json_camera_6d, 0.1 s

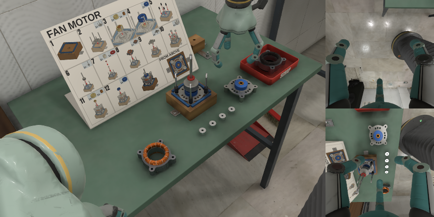R 185 -141 806, 8 68 73, 12 72 -69, 78, tips 0 -47 146, 40 23 146, -41 24 146. L -94 222 414, 8 69 72, 35 -70 63, 142, tips 0 82 147, 71 -41 147, -71 -41 147. Base. Camera 676, -7 -69 -72
{"right": {"position": [0.185, -0.141, 0.806], "rotation": [0.990, -0.140, 0.028, 0.120, 0.716, -0.688], "gripper": 0.078, "thumb": [0.000, -0.047, 0.146], "index": [0.040, 0.023, 0.146], "middle": [-0.041, 0.024, 0.146]}, "left": {"position": [-0.094, 0.222, 0.414], "rotation": [-0.934, -0.205, 0.294, 0.350, -0.696, 0.627], "gripper": 0.142, "thumb": [0.000, 0.082, 0.147], "index": [0.071, -0.041, 0.147], "middle": [-0.071, -0.041, 0.147]}, "base": [0.000, 0.000, 0.000]}

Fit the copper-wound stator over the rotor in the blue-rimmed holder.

{"right": {"position": [0.133, -0.095, 0.780], "rotation": [0.993, -0.119, 0.017, 0.098, 0.717, -0.690], "gripper": 0.078, "thumb": [0.000, -0.047, 0.146], "index": [0.040, 0.024, 0.147], "middle": [-0.041, 0.024, 0.146]}, "left": {"position": [-0.094, 0.222, 0.414], "rotation": [-0.934, -0.206, 0.293, 0.350, -0.696, 0.626], "gripper": 0.142, "thumb": [0.000, 0.082, 0.147], "index": [0.071, -0.041, 0.147], "middle": [-0.071, -0.041, 0.147]}, "base": [0.000, 0.000, 0.000]}
